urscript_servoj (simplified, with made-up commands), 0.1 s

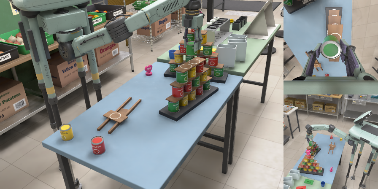R joints -16 111 -82 59 -75 108 -25, 633 453 292, -1 -1 -100, 97 24 -1, 52. Torso joints 607. Base. Camera 1637 -418 769, -76 43 -48, 53 84 -8
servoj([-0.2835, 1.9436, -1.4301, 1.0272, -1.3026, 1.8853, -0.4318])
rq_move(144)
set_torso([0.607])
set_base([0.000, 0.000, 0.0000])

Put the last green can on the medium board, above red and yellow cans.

servoj([-0.2877, 1.9252, -1.4471, 1.0059, -1.3293, 1.8589, -0.4646])
rq_move(164)
